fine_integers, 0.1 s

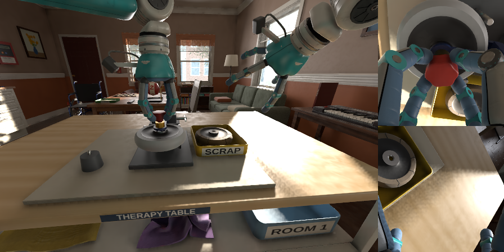R 547 -235 210, 76 23 -60, 29 -96 0, 126, tips 0 -82 118, 82 0 118, 0 82 118, -81 0 118. L 500 18 142, -2 0 -100, 60 80 -1, 30, tips 0 22 124, 21 0 123, 0 -21 123, -23 0 123. Camera 169 -12 233, 93 -12 -35, -13 -99 0
54716,-23519,20955,-26691,-3893,-13318,12610,0,-8179,11774,8196,0,11761,0,8185,11758,-8149,0,11801,49993,1784,14210,-9810,-29627,106,2963,0,2162,12357,2075,0,12338,0,-2142,12343,-2264,0,12297

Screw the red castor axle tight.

54745,-23520,20940,-26692,-3892,-13313,12610,0,-8210,11757,8199,0,11772,0,8185,11715,-8110,0,11804,49991,1751,14155,-17148,-26139,155,1243,0,255,11409,-243,0,11036,0,154,11044,29,0,11102
